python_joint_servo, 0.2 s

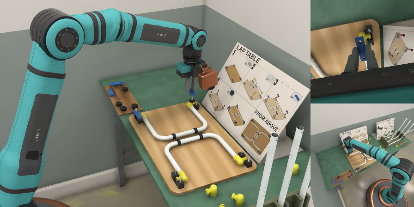R joints -13 20 91 0 69 105, 816 176 806, 0 0 -100, 100 -3 0, 17. Camera 138 -903 1546, 36 76 -54, 90 -44 -1
arm.servo_j([-0.229, 0.343, 1.588, 0.002, 1.207, 1.826])
arm.gripper.move(0.017)

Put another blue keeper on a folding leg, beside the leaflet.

arm.servo_j([-0.219, 0.350, 1.577, 0.000, 1.208, 1.864])
arm.gripper.move(0.000)
